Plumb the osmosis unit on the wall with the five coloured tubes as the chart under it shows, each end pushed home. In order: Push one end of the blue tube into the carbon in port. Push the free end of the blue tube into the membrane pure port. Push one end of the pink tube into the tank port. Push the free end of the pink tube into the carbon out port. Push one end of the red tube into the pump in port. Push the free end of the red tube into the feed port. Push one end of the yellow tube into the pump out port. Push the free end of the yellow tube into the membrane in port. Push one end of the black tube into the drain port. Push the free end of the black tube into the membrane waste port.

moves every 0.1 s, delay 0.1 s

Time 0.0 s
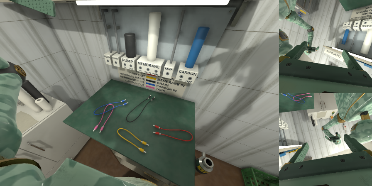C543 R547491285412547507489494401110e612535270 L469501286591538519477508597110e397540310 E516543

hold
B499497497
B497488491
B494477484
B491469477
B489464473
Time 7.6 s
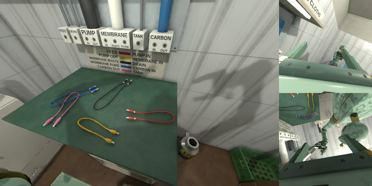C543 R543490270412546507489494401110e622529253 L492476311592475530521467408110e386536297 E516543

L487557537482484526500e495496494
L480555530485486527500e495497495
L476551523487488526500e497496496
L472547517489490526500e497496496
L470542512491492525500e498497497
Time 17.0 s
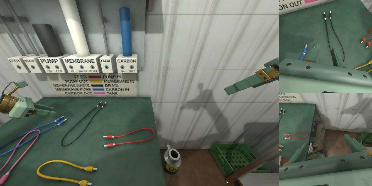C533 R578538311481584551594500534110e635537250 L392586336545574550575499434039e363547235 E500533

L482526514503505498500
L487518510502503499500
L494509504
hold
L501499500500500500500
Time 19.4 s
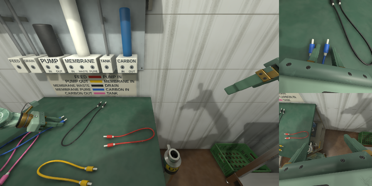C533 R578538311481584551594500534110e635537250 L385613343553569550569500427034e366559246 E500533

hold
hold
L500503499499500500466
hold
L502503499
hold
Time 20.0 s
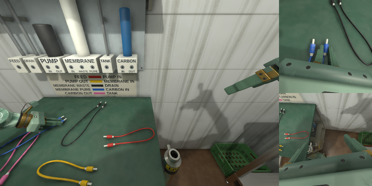C533 R578538311482584551594500534110e635537250 L385613343552568551569501428014e366559245 E500533

hold
hold
L499490496
L497476494500500500500
L497459496500498500500
L499449496499496501500
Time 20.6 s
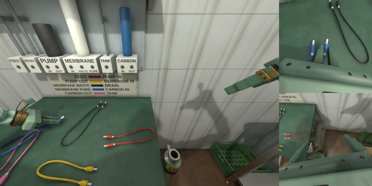C533 R578538311482584551594500534110e635537250 L384606341552569551570501428014e365556243 E500533

L501446498499494501500
L503446500498493501500
L504446501498493502500
L505446501498493502500
L505447500498492501500e500491506
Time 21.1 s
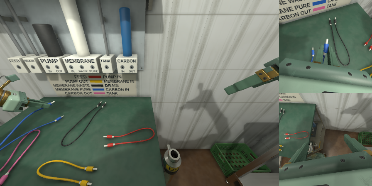C533 R578538311482584551594500534110e635537250 L385576341544572555578500437014e363549239 E500533

L505446500498492501500
L506445501498492502500
L508447501498492502500
L516450502497491501500
L526456503497490501500
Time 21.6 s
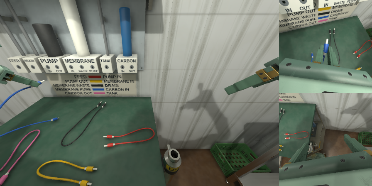C533 R578538311482584551594500534110e635537250 L389546341533575558587500450014e365544246 E500533

L538469504497490502500
L547480505497491501500
L551491505497491500500
L553499505497492500500
L553503505498493500500
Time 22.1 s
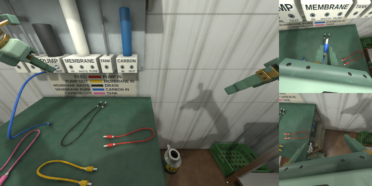C533 R578538311482584551594500534110e635537250 L413534344521579558594499466014e372537262 E500533

L553504505498493500500
L553504505497492500500
L553504505497492500500
L553504505498493500500
L553503505498493500500
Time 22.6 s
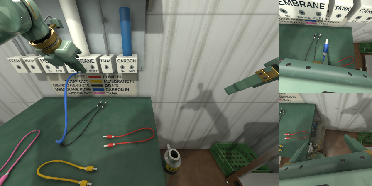C533 R578538311482584551594500534110e635537250 L443536347512582556598499481014e385530277 E500533

L552503504498493500500
L552504504498493500500
L552504507498493500500
L548504511498493500500
L537506521498495500500
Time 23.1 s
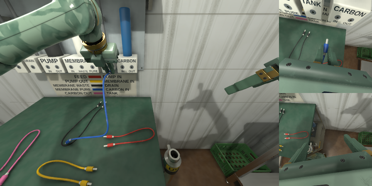C533 R578538311482584551594500534110e635537250 L472539351503584553600500495014e407520291 E500533

L524508530499497500500
L511508529
L503506523
L499502513
hold
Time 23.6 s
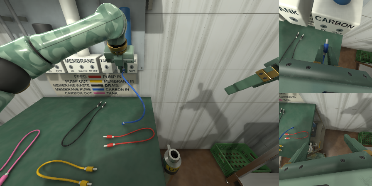C533 R578538311482584551594500534110e635537250 L481543364500585552600500499014e424521297 E500533

L499500500
hold
hold
hold
hold
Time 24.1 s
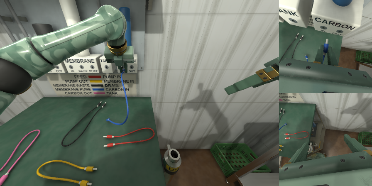C533 R578538311482584551594500534110e635537250 L481543365501585552600500499014e424522298 E500533

hold
hold
hold
L499499500
L498498502
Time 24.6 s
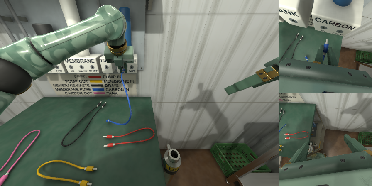C533 R578538311482584551594500534110e635537250 L481543365501585552600500499014e424522298 E500533

L496497503
L496497503
L496498503
L497498503
L496498504500499500500
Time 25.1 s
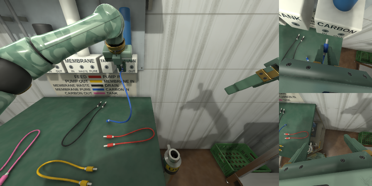C533 R578538311482584551594500534110e635537250 L479542367501585552600500499014e424522298 E500533

L496498504
L496497503501500500500
L497497503
L497499503
L498500504
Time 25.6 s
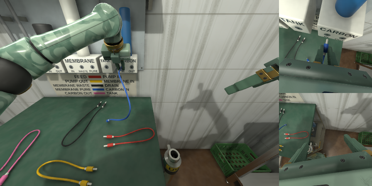C533 R578538311482584551594500534110e635537250 L477541369501585553600500499014e424522298 E500533

L499501504
L500502504
L499502504
L499502504
L500502504
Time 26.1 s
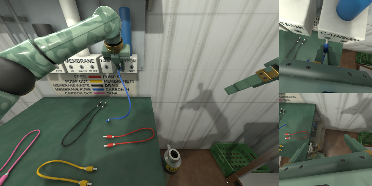C533 R578538311482584551594500534110e635537250 L476542372501585553600500499014e425523298 E500533

L500501505
L499501505
L499502505
L500499499
L500500498
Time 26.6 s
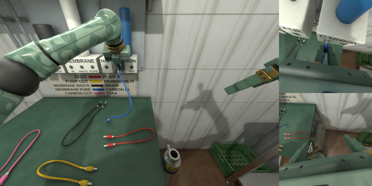C533 R578538311482584551594500534110e635537250 L476543374501585553600500499014e427524299 E500533

hold
hold
hold
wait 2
L499500501
L499500504
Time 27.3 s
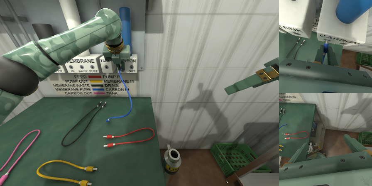C533 R578538311482584551594500534110e635537250 L477543373501585553600500499014e427524299 E500533

L499500506
L499501507
L500501508501500500500
L500501508
L499501509502500500500
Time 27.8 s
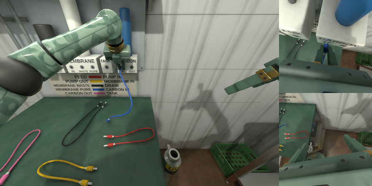C533 R578538311482584551594500534110e635537251 L477543376501585553600500499013e429524300 E500533

L499502511
L499502513
L499502512502499500500
L499502514
L499503517
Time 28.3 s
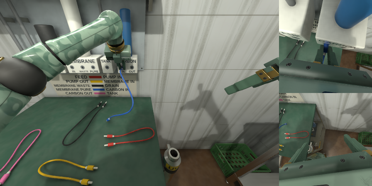C533 R578538311482584551594500534110e635537252 L477543378501585552600500499014e431525301 E500533

L499503519504500500500
L500503504500500500500
hold
hold
L501503504
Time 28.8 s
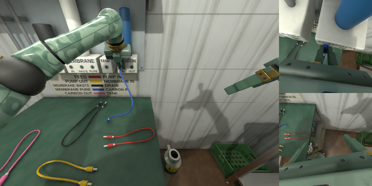C533 R578538311482584551594500534110e635537250 L477543377500586552600500500014e431524300 E500533

hold
hold
L501503500
L501503496499500500500
hold
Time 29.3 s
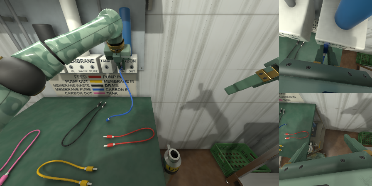C533 R578538311482584551594500534110e635537250 L476543377500585552600500500014e431524299 E500533

L501502496
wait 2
L501501499499501500500
L501501501500501500500
L501501502
hold
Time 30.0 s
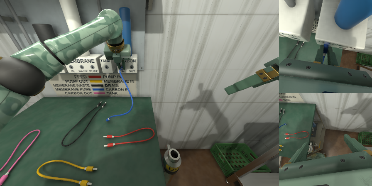C533 R578538311482584551594500534110e635537250 L477543377500585553600500499014e431524300 E500533

hold
L501500501500500500510
L501500500
L501500499500500499508
L500499497
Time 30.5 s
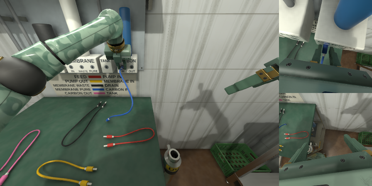C533 R578538311482584551594500534110e635537250 L477543377500585552600500499027e431524299 E500533

L499498496
L499494495
L500488493500500501504
L500480484
L499476474500500500503
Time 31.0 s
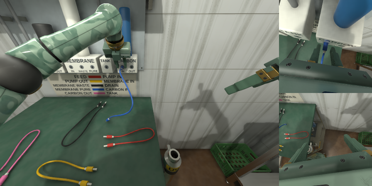C533 R578538311482584551594500534110e635537250 L477539374500585552600500499031e430523299 E500533

L494484463497497499500
L490500457494493498500
L483523468488486497500
L477541483483481496500
L476550491481479495500
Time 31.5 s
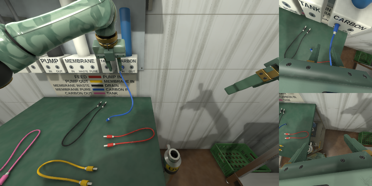C533 R578538311481584551594500534110e635537250 L471540357496591542599497515034e419517295 E500533

L476550492481479494500
L476548491482479493500
L477548491483480492500
L478548492483480490500
L479547493484479489500
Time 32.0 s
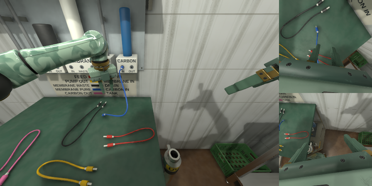C533 R578538311481584551594500534110e635537250 L458568353500600507584496554034e412526295 E500533

L480546493486479489500
L481546493487480488500
L482544494487481487500
L483541495488481487500
L486532497491485490500
